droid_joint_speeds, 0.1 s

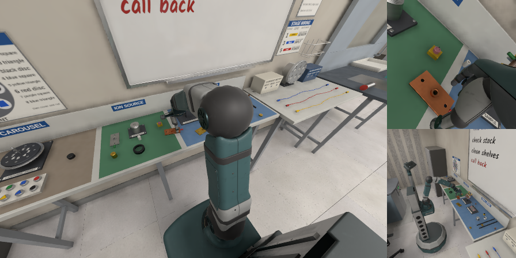R joints 5 11 111 27 0, 570 -28 38, -12 2 -99, 99 -9 -12, 49, tips 15 3 125, 15 91 126, 6 43 74. Torso joints 460. Base. Head -27 44. Camera 13 135 566, 64 -33 -69, -46 -89 0

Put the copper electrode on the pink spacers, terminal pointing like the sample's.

[0.13, 0.10, -0.06, 0.16, -0.07, 0.49, 0.000, 0.000, 0.000, 0.000, 0.000, 0.000, 0.000, 0.000, 0.000, 0.000, 0.000, 0.000, 0.00, 0.00, 0.00]
